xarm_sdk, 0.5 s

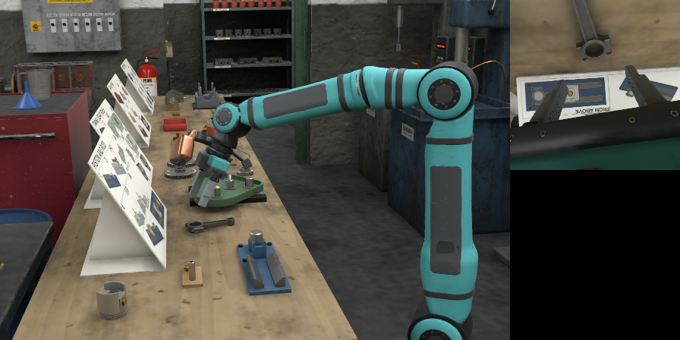R 602 336 92, 15 43 -89, -95 33 0, 82. Base. Camera -698 1214 603, 74 -61 -27, -64 -77 -2
arm.set_servo_cartesian([602.1, 336.3, 91.6, -179.8, 27.0, -108.9])
arm.set_gripper_position(632)
base.move(0.0, 0.0, 0.0)

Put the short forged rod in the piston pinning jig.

arm.set_servo_cartesian([602.1, 343.5, 86.6, -179.7, 28.0, -107.1])
base.move(0.1, 0.0, 0.0)
